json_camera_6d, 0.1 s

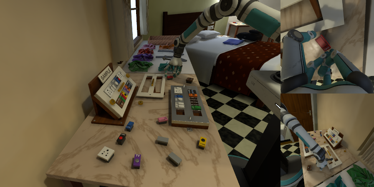R 262 -145 1164, -9 87 48, 98 0 20, 42, tips 0 -59 146, -20 7 90, 9 13 146, -8 10 146, 14 4 117. Base. Camera 1294, -5 -86 -51
{"arm": {"position": [0.262, -0.145, 1.164], "rotation": [-0.175, -0.490, 0.854, 0.980, -0.004, 0.199], "gripper": 0.042, "thumb": [0.000, -0.059, 0.146], "index": [-0.020, 0.007, 0.090], "middle": [0.009, 0.013, 0.146], "ring": [-0.008, 0.010, 0.146], "little": [0.014, 0.004, 0.117]}, "base": [0.000, 0.000, 0.000]}

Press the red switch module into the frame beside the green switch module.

{"arm": {"position": [0.262, -0.139, 1.167], "rotation": [-0.176, -0.493, 0.852, 0.980, -0.004, 0.200], "gripper": 0.042, "thumb": [0.000, -0.059, 0.146], "index": [-0.020, 0.007, 0.093], "middle": [0.009, 0.012, 0.146], "ring": [-0.009, 0.011, 0.146], "little": [0.016, 0.005, 0.113]}, "base": [0.000, 0.000, 0.000]}
